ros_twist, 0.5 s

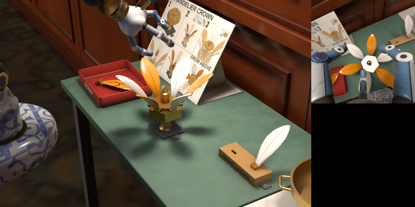R 554 -56 1107, 73 -8 -68, -56 -64 -52, 86, tips 0 -51 147, 44 25 146, -44 25 147. Base. Camera -54 -1323 1694, 36 79 -49, 90 -44 -4

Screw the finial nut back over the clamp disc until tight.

twist: {linear: {x: -0.007, y: 0.003, z: 0.020}, angular: {x: -0.08, y: -0.07, z: 0.07}}
gripper: {position: 0.086}
thumb: {thumb_x: 0.000, thumb_y: 0.000, thumb_z: 0.000}
index: {index_x: 0.000, index_y: 0.000, index_z: 0.000}
middle: {middle_x: 0.000, middle_y: 0.000, middle_z: 0.000}
cmd_vel: {linear: {x: 0.000, y: 0.000}, angular: {z: 0.000}}
